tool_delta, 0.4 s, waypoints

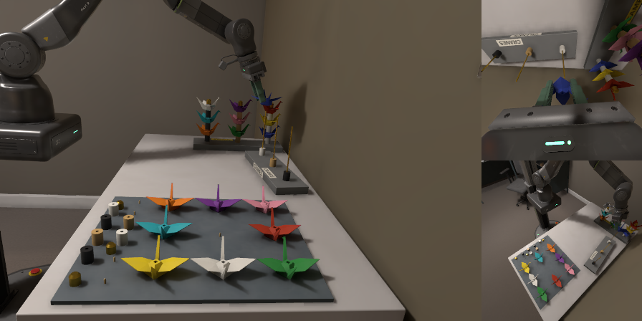R 78 146 1178, 38 92 10, -25 0 97, 34. Base. Camera 381, 2 31 95, 100 -7 0

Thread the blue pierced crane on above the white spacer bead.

R499509510500500499499 B500500500
